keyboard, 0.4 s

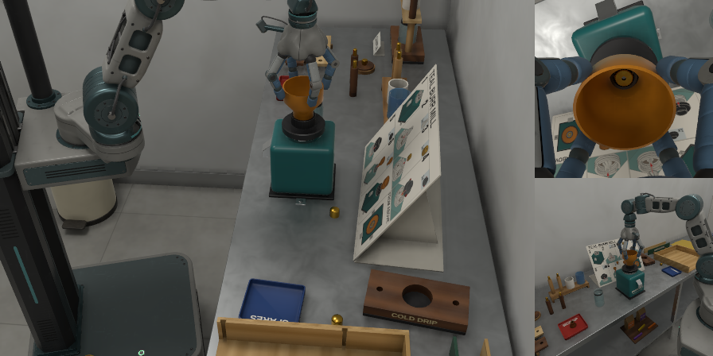R 54 783 1266, 0 100 0, 94 0 34, 86, tips 0 -51 157, 52 0 157, 0 53 157, -53 0 157. Base. Camera 1057, -2 64 77, 100 3 0

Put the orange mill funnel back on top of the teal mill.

> d3 s1 x15 middle -1 0 0
